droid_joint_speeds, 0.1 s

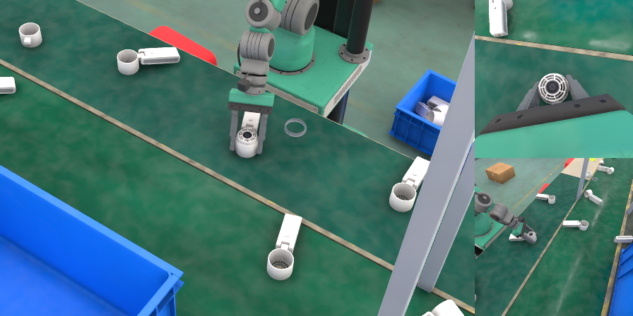R joints -3 -39 40 132 -13 14 -15, 429 94 23, 52 25 -82, 42 -91 0, 58. Torso joints 344. Camera 1594 757 1556, -56 -33 -76, -54 84 3

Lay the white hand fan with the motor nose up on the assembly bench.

[0.00, 0.01, 0.01, 0.00, 0.00, -0.02, -0.01, 0.56, -0.001]
